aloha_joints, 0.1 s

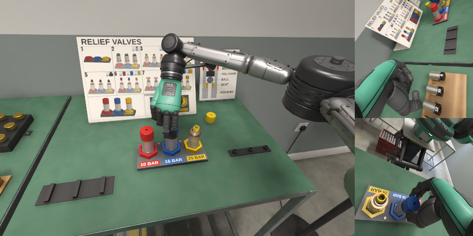R joints 102 37 -94 73 128 -104 -112, 489 -169 101, -1 1 -100, -88 48 1, 30, tips 14 25 124, 24 71 125, 7 70 125, -10 40 63, -21 39 57. L joints 116 75 -101 86 123 -71 -51, 522 361 152, 0 0 -100, -51 86 0, 13, tips 17 -27 107, 17 -67 108, 6 -43 74, -10 -41 66, -22 -40 59. Torso joints 223. Base. Head -22 31. Camera 150 -32 434, 71 -32 -63, -37 -93 6
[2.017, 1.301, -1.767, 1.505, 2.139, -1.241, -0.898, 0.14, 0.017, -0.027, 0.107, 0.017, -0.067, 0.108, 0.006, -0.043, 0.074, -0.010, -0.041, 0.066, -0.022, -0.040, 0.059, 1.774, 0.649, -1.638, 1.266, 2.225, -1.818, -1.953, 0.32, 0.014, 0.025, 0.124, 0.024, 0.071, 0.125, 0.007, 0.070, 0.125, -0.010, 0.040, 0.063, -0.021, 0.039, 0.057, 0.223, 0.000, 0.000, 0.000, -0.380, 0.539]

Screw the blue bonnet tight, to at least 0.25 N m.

[2.016, 1.300, -1.767, 1.505, 2.139, -1.240, -0.899, 0.14, 0.017, -0.027, 0.107, 0.017, -0.067, 0.108, 0.006, -0.044, 0.073, -0.010, -0.041, 0.065, -0.022, -0.040, 0.059, 1.762, 0.801, -1.616, 1.411, 2.254, -1.572, -1.585, 0.16, 0.017, 0.045, 0.118, 0.023, 0.061, 0.123, 0.006, 0.060, 0.121, -0.010, 0.040, 0.060, -0.020, 0.040, 0.055, 0.223, 0.000, 0.000, 0.000, -0.378, 0.539]
